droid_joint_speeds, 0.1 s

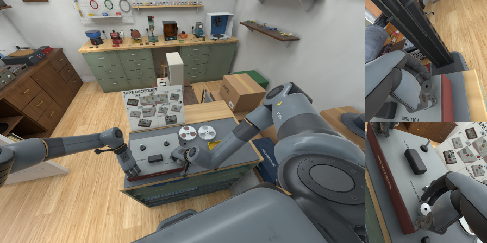R joints 68 60 -126 120 -14 -43 112, 400 -101 87, 0 0 -100, 88 47 0, 35, tips 17 22 123, 26 73 125, 6 73 125, -13 41 61. L joints 74 43 -117 69 -44 69 36, 439 158 84, 0 1 -100, 94 33 0, 36, tips 17 -21 124, 26 -73 125, 6 -73 125, -15 -71 121. Torso joints 831. Base. Head -19 49. Camera 124 -26 753, 62 -22 -75, -33 -94 0

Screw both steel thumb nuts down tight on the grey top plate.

[-0.04, 0.17, 0.36, -0.65, -0.94, 2.10, -0.79, 0.64, 0.000, 0.000, 0.000, 0.000, 0.000, 0.000, 0.000, 0.000, 0.000, 0.000, 0.000, 0.000, -0.34, 0.70, 0.23, 0.64, 0.50, -1.09, 1.19, 0.63, 0.000, 0.000, 0.000, 0.000, 0.000, 0.000, 0.000, 0.000, 0.000, 0.000, 0.000, 0.000, -0.001, 0.000, 0.000, 0.00, 0.00, 0.00]
